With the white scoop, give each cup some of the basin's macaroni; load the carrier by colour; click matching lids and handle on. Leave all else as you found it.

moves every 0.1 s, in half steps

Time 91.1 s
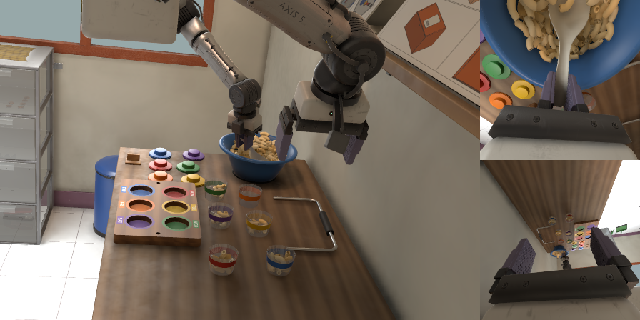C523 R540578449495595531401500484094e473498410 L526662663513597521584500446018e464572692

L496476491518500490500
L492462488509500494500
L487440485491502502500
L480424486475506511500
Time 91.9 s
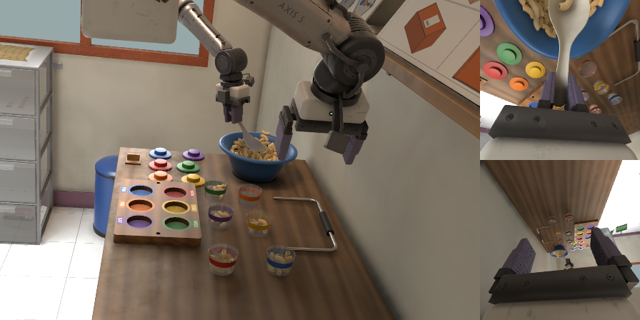C523 R540578449495595531401500484094e473498410 L514642663517598491569481430018e449555703

L463484529461534490500
L467488530465532491500
L476492528473526492500
L485496521481520494500
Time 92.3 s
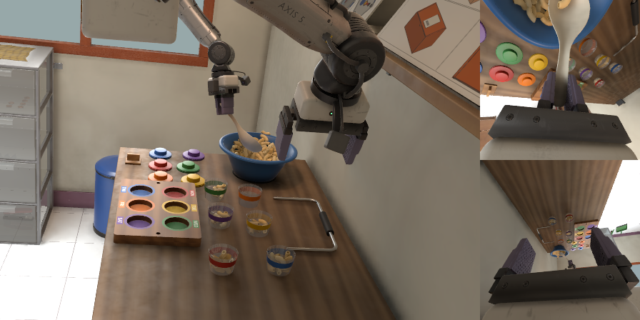C523 R540578449495595531401500484094e473498410 L508640669518592465552461424018e441545706

L492500511489512496500
hold
L492498490507500495500
L486494479518500490500
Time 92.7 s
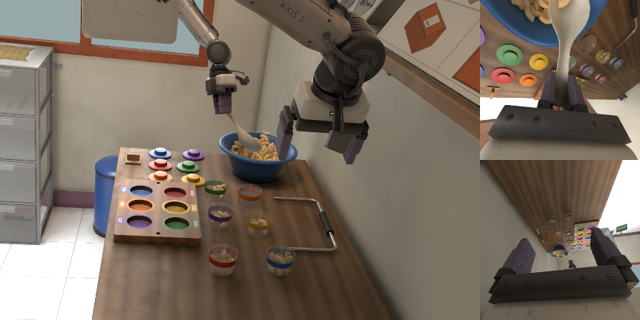C523 R540578449495595531401500484094e473498410 L506640668520591465548460422018e440544706

L481494472526500485500
L482496470526500483500
L481496472526500481500
L483496474529502479500
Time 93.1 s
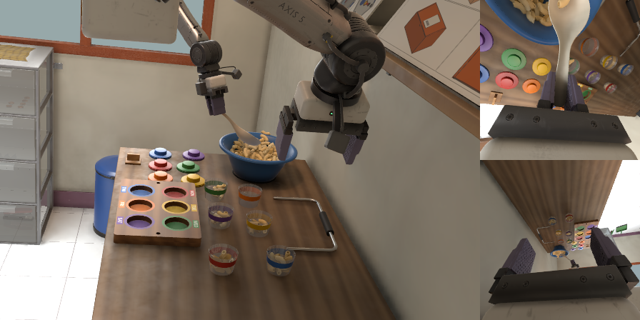C523 R540578449495595531401500484094e473498410 L502639662532593483543470415018e436543706

L483498472533502478500e480528490
L484500470538500475500e475544485
L486502477533498476500e477546483
L493500484526500481500
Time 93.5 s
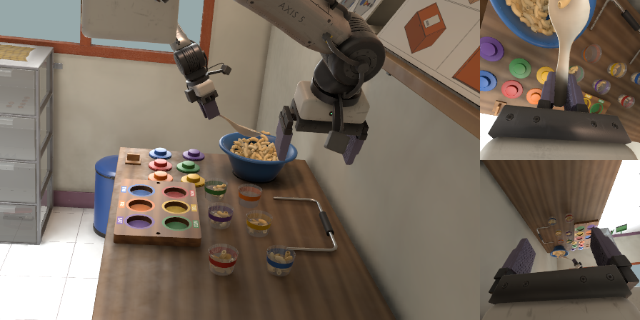C523 R540578449495595531401500484094e473498410 L498639657547588506539485409018e431550704

L497500493517500489500
hold
hold
hold
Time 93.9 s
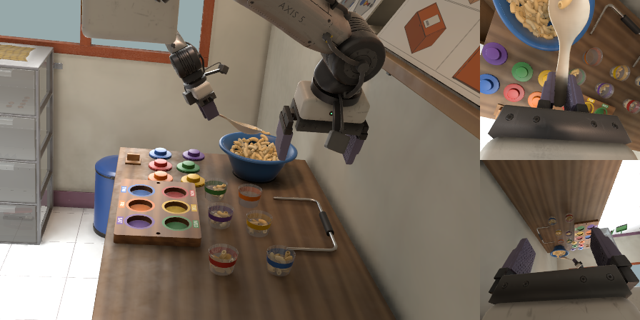C523 R540578449495595531401500484094e473498410 L498639656550586510539488409018e431553703

hold
hold
L501502504511506504500
L504504511523514509500
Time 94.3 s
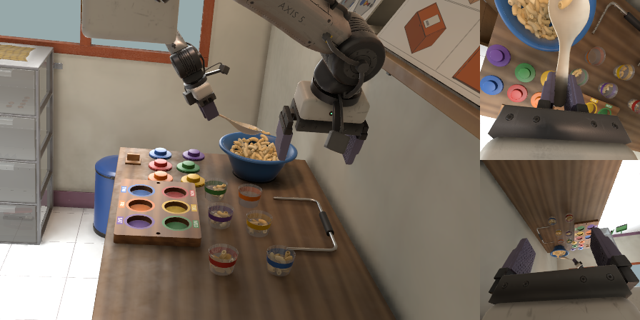C523 R540578449495595531401500484094e473498410 L498639657548586513536494407018e431554702

L506506520536520516500
L505508527549526520500
L508508530554528523500
L510506531556530524500
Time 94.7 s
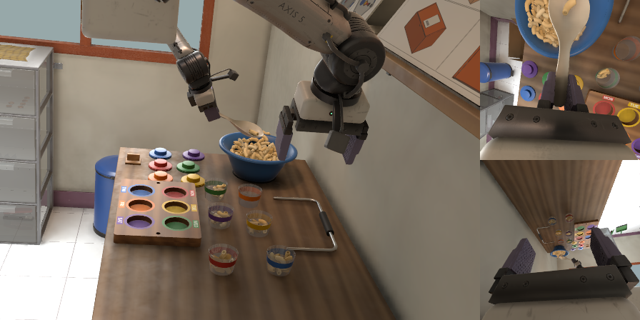C523 R540578449495595531401500484094e473498410 L500641663540585536516532407018e435559701

L512502531556530524500
L512500531558532524500
L514498531558532524500e531526488
L514496531557530522500e531522488
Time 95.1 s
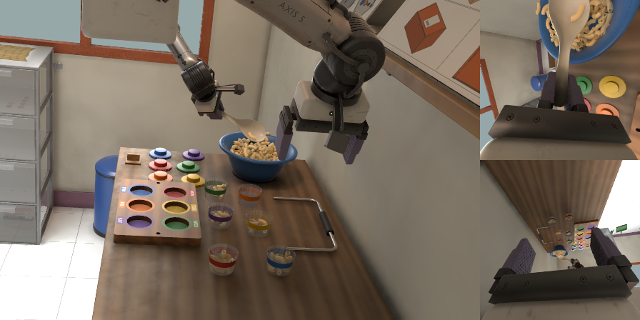C523 R540578449495595531401500484094e473498410 L503640669537570561486569429018e441566698

L518492530557530522500
L519492526556530524500
L519490526556530524500
L521488527554530523500
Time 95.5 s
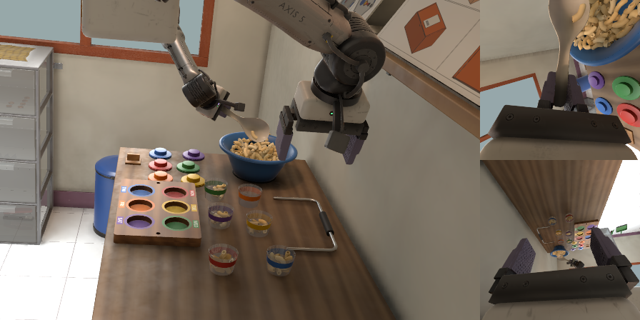C523 R540578449495595531401500484094e473498410 L507639676543548577460586469018e447570695

L521488537547526520500
L522490550534518513500
L520492563519510508500
L518494573e498466520
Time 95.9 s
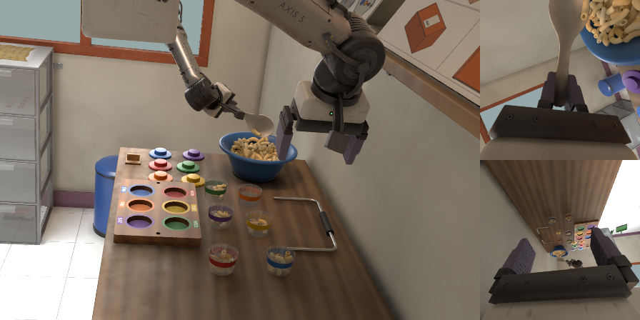C523 R540578449495595531401500484094e473498410 L511637687548535580450586493018e449568696

L515494577
L517494577
L515496575
L516496573
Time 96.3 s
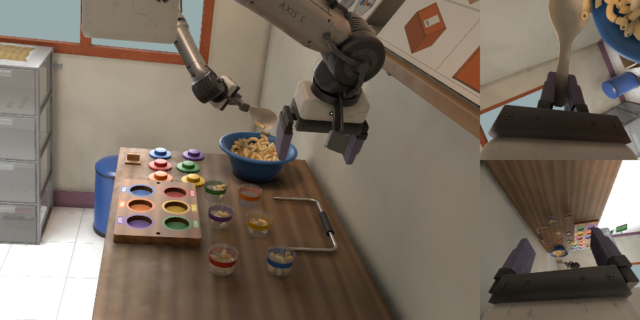C523 R540578449495595531401500484094e473498410 L515636704548535580450586493018e447561700

L514504568
L513510558
L508508532
hold
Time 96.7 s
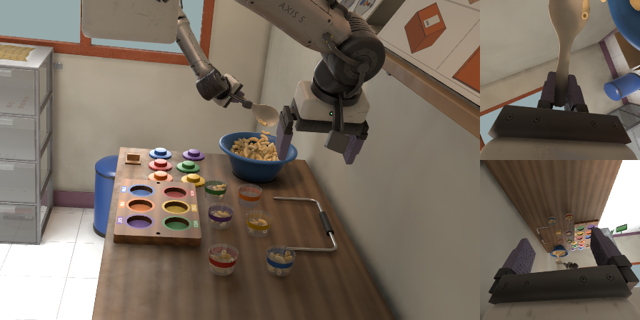C523 R540578449495595531401500484094e473498410 L517637714548535580450586493018e447559701

hold
hold
hold
L500500500
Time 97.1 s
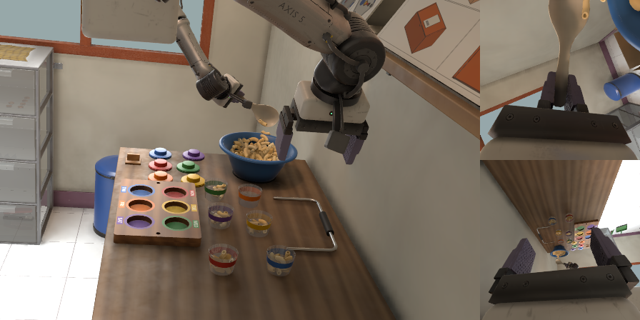C523 R540578449495595531401500484094e473498410 L517637714548535580450586492018e447559701

L500506500
L500520498
L498528491
L494518478
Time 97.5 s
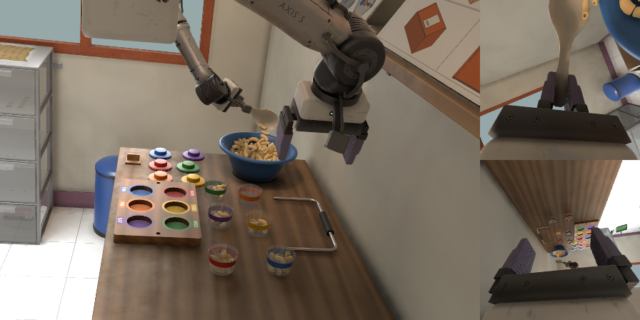C523 R540578449495595531401500484094e473498410 L517641712548535580450586492018e448562700

L492506468
L493500466e507504497
L493500464
L492500462
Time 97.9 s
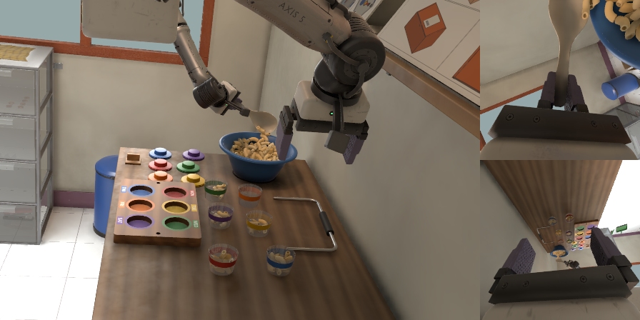C523 R540578449495595531401500484094e473498410 L515641705548534581451587493018e449564699

L489500453494494501500
L490496441483476505500
L497488434473460505500
L501482427464448505500
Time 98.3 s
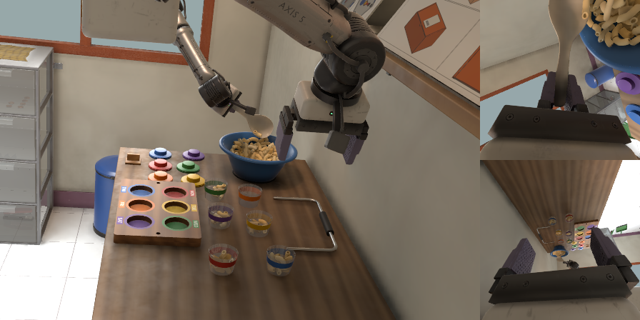C523 R540578449495595531401500484094e473498410 L514639692530548583452582470018e451567697

L503478425460440506500
L506474430460438506500
L511472437460438506500e541518482
L516470444458438508500
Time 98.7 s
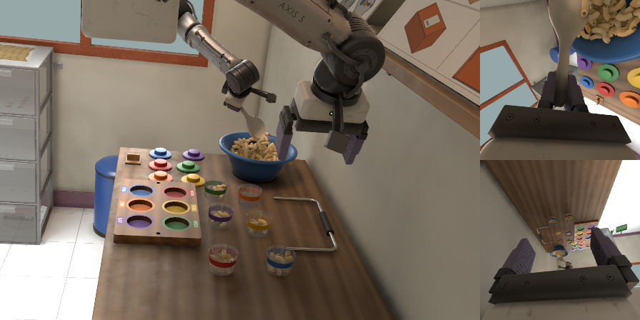C523 R540578449495595531401500484094e473498410 L515635678496569572469567433018e458572693

L520468453458438508500
L521470459460438506500e534500493
L521470468460438506500e538478506
L523470478460438506500e534464515
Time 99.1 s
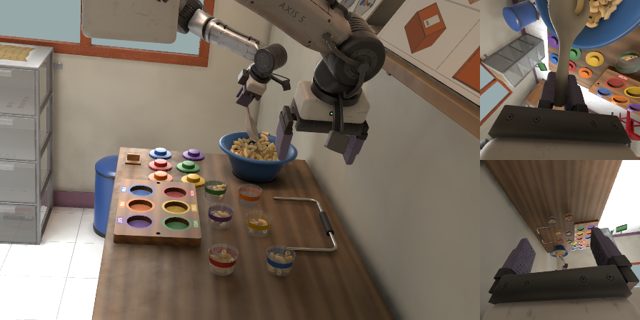C523 R540578449495595531401500484094e473498410 L520627669463587533509538408018e465571692

L519472488458438508500e523458519
L516476493458440508500e507466518
L515476499460440506500
L511482506462444504500
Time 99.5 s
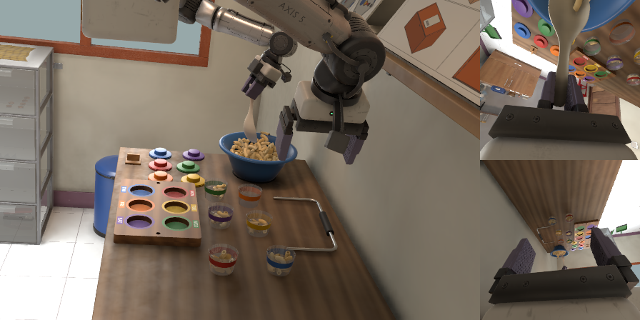C523 R540578449495595531401500484094e473498410 L523622668454588486549512413018e468565695

L505488507468452506500
L502492509477466503500
L501496506485478501500
hold
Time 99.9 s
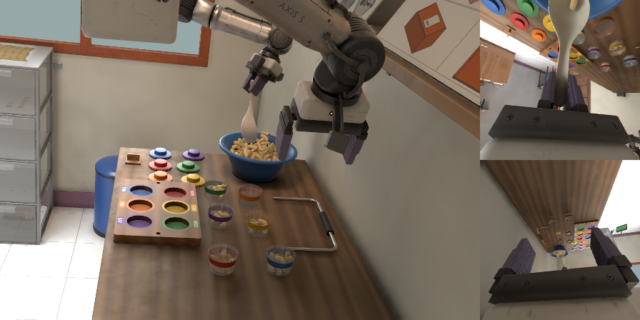C523 R540578449495595531401500484094e473498410 L524620669458583463567501425018e464565696

L500500500
hold
hold
hold
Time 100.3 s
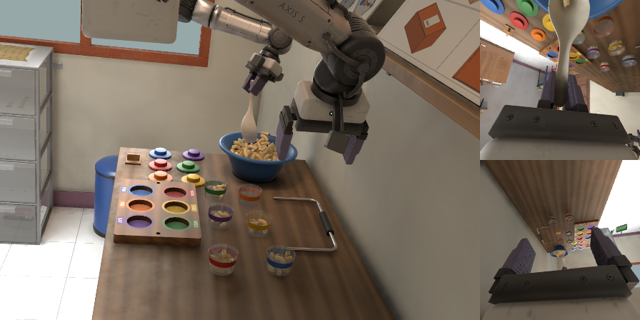C523 R540578449495595531401500484094e473498410 L524620669459583463567500426018e464565696

hold
hold
hold
L500520500498500502500
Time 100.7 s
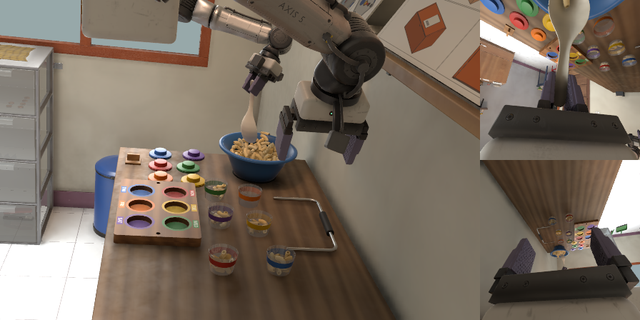C523 R540578449495595531401500484094e473498410 L524621669458583463567500426018e464565696

L502540500
L502558500497500504500
L500566502
L497564495505500495500
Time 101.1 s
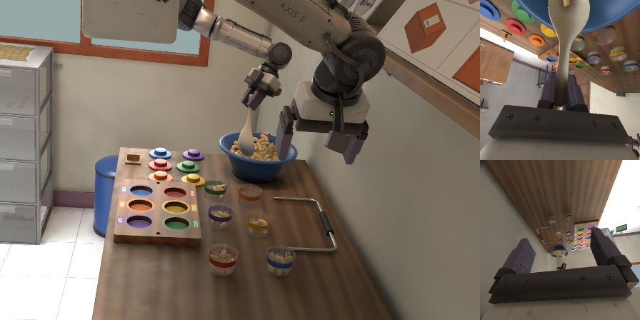C523 R540578449495595531401500484094e473498410 L524633669457582461567500426018e466570693

L490554490511500488500
L484550487515500485500
L480548486518500481500
L481548484521500478500
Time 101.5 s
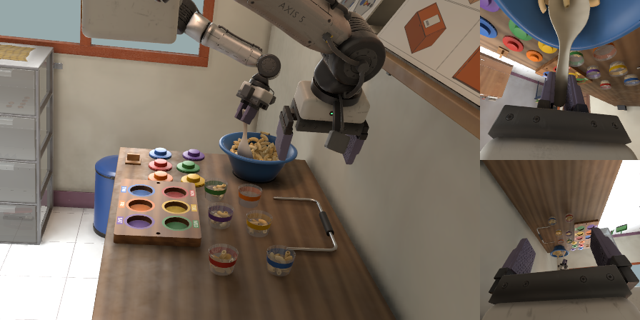C523 R540578449495595531401500484094e473498410 L521644666468590472567501426018e461573692

L481546484522500474500
L484544487524500470500
L486544489529500469500
L489542492526500471500
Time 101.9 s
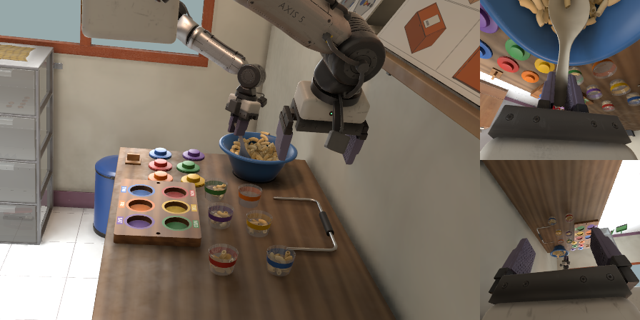C523 R540578449495595531401500484094e473498410 L517654663489599491567501426018e453574692

L495536497524500474500
L505528505519500479500
L512522511515500485500
L517518516513500486500
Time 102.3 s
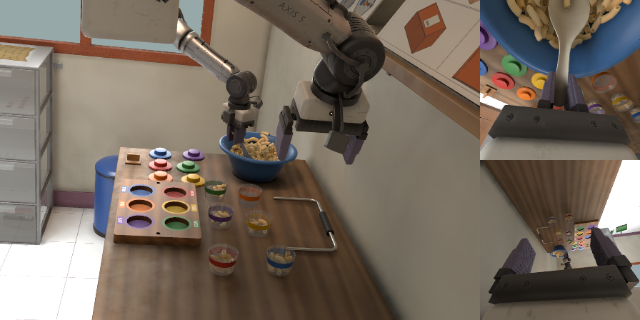C523 R540578449495595531401500484094e473498410 L518659664502600502567500426018e450576691

L517516516513500486500
L515512515513500484500
L512510511516500483500
L505500505518500481500e490502500
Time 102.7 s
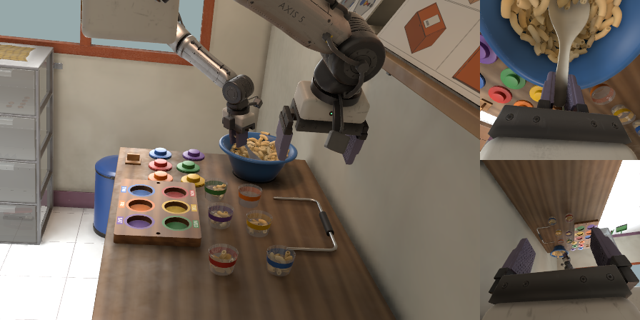C523 R540578449495595531401500484094e473498410 L521662667513598512567500426018e449578690

L498488498519500479500
L493474494513500484500
L488462489506500493500
L484440489493502507500
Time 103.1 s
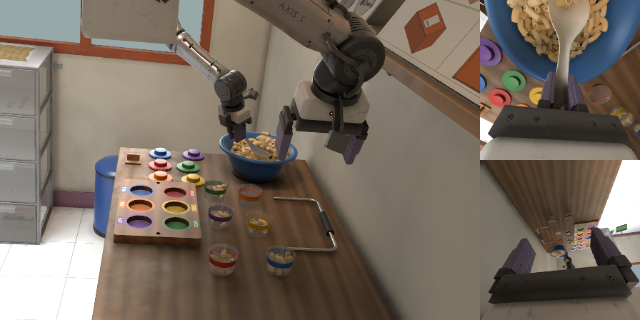C523 R540578449495595531401500484094e473498410 L519656665523595521567500426018e445577691

L477424493478506518500
L468434508468518516500
L459456522462530508500
L456472534459536502500
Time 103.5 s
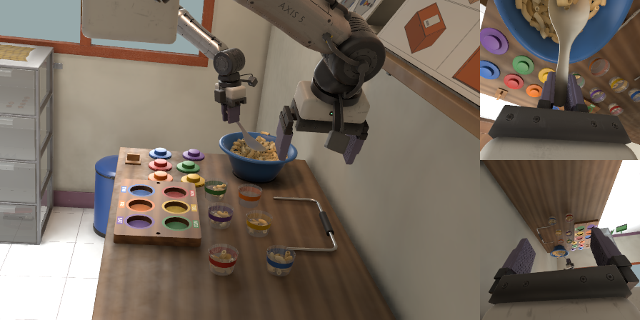C523 R540578449495595531401500484094e473498410 L512643667515599495555487417018e441562700

L461478539459536500500
L469484543461536500500
L477488540463534501500
L485492532469526500500
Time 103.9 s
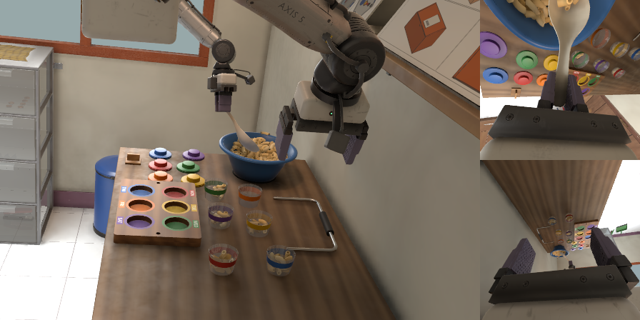C523 R540578449495595531401500484094e473498410 L506640676510593464533463413018e436550704

L492496521480518498500
L496500511490510500500
L498500502498502500500
L495498487507494495500
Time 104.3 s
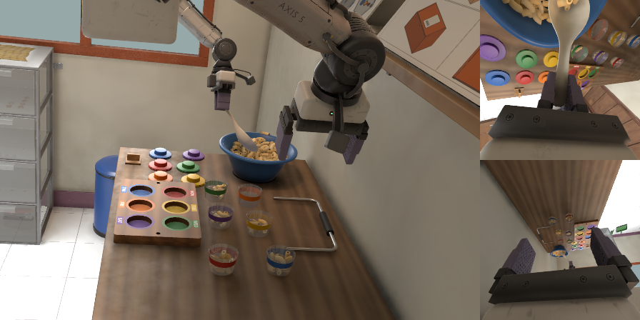C523 R540578449495595531401500484094e473498410 L505640678509590458528458414018e436550704

L487496473516488491500
L483492462521484486500
L485492454524482484500
L486492450522482482500
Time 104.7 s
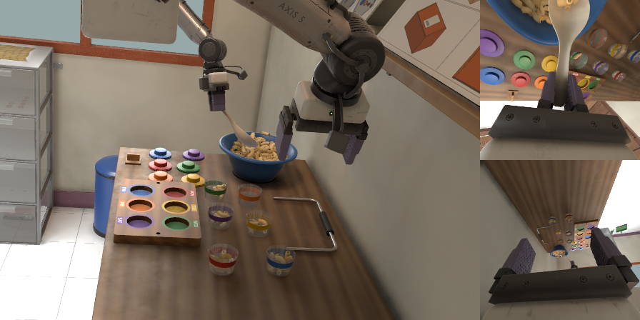C523 R540578449495595531401500484094e473498410 L501638669522594475534469411018e432545705

L490494451522482482500
L493498454524480482500
L497500454526478481500e476552479
L500502453529476477500e463580464
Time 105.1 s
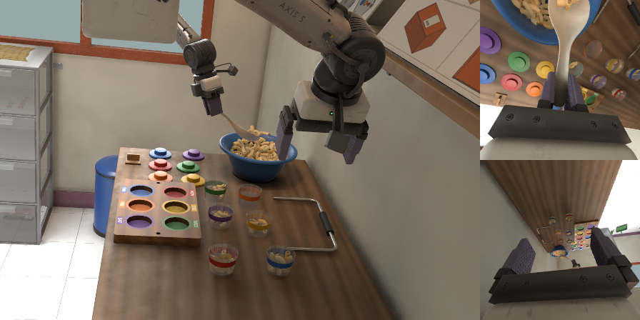C523 R540578449495595531401500484094e473498410 L500638659537593497544480413018e428550703

L500506453532476476500e467594454
L504504462526478481500e480580459
L507500477519486488500
L504500491509494494500
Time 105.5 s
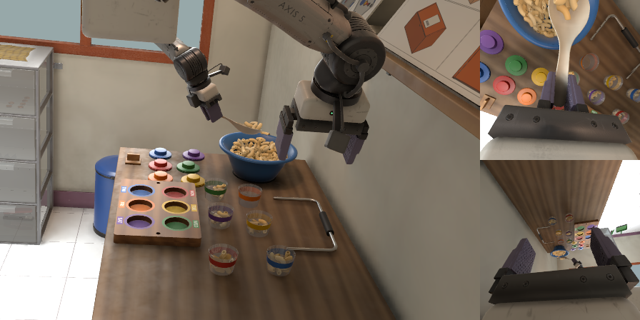C523 R540578449495595531401500484094e473498410 L501638652547586518554488416018e423566695

L500502498503498496500
hold
hold
L500500500
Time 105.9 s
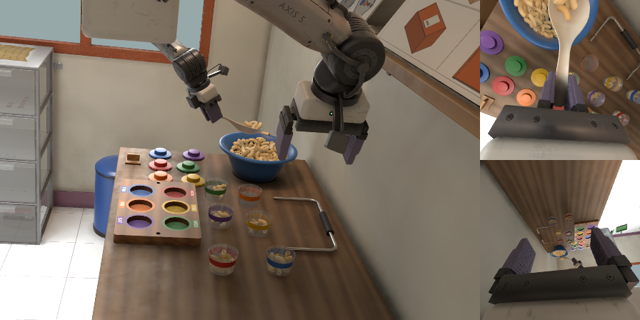C523 R540578449495595531401500484094e473498410 L501639652548586518554488417018e423568694

hold
hold
L504502480498498502500
L507504458493496503500
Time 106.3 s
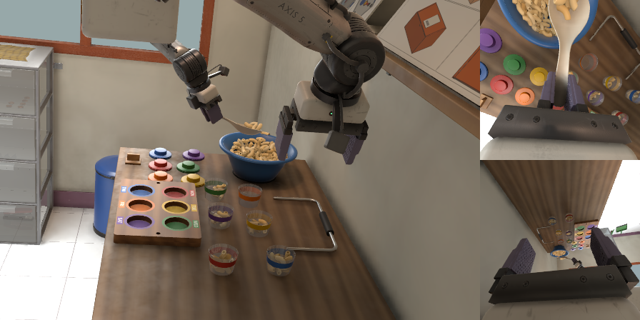C523 R540578449495595531401500484094e473498410 L501639650547586518554488417018e423569693

L512506431489494504500
L513506415485492505500
L517506406482490507500
L517508406482490507500e526572442
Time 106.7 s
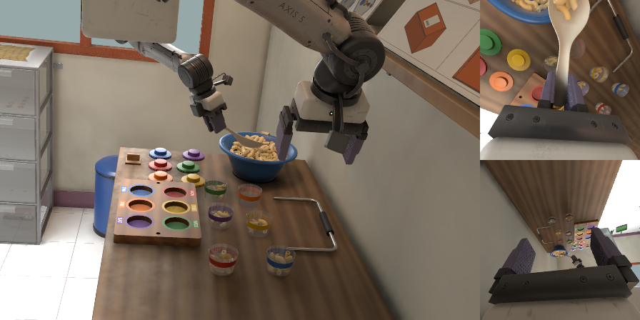C523 R540578449495595531401500484094e473498410 L504640631542590510561480423018e426583683

L517510408482490507500e529564441
L516512413483492505500e522556441
L512518423481492504500e515546446
L505524436481494504500
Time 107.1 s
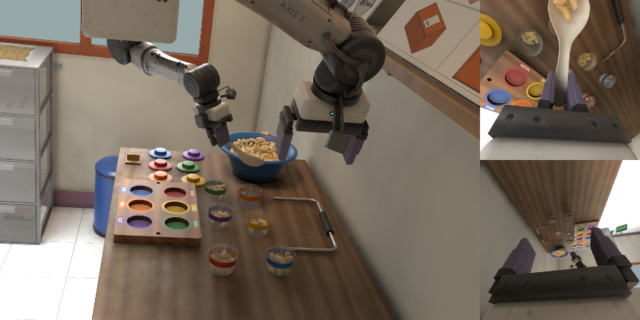C523 R540578449495595530401500484094e473498410 L507644613538592501567473430018e431596671

L503528445481496504500
L501532453483496505500
L501526465487496503500
L501518476489496502500
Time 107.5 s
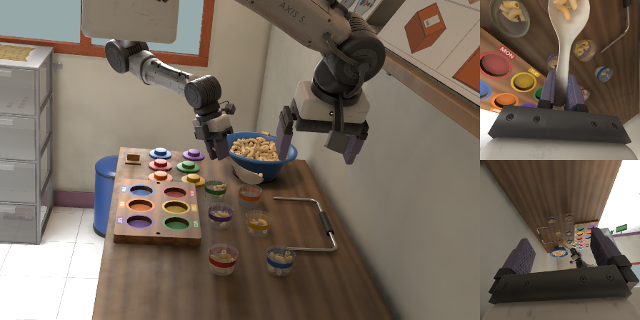C523 R540578449495595531401500484094e473498410 L507649604536593492569468435018e431601664

L500508488
hold
hold
hold
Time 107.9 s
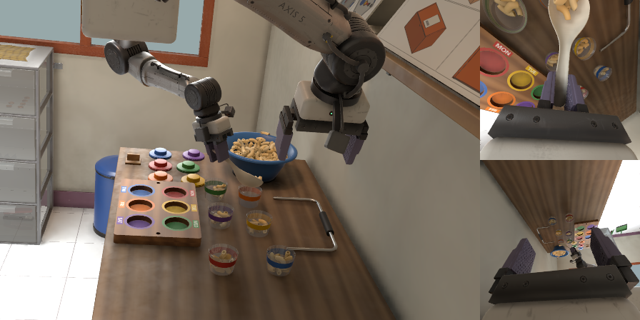C523 R540578449495595531401500484094e473498410 L507650603536593490570466437018e431601663

hold
L502504511489500504500
L502506519478500506500
L506502530472500506500
